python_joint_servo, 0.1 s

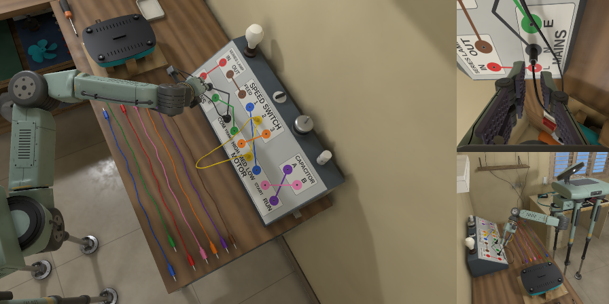R joints -72 107 78 107 -66 -85 48, 800 237 145, 55 46 -70, -81 7 -59, 19. Torso joints 556. Base. Camera 531 -303 1008, 26 31 -91, 88 -46 10
arm.servo_j([-1.264, 1.874, 1.363, 1.869, -1.145, -1.486, 0.838])
arm.gripper.move(0.019)
torso.move(0.556)
base.move(0.000, 0.000, 0.000)

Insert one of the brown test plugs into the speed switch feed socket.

arm.servo_j([-1.265, 1.883, 1.306, 1.853, -1.207, -1.556, 0.697])
arm.gripper.move(0.021)
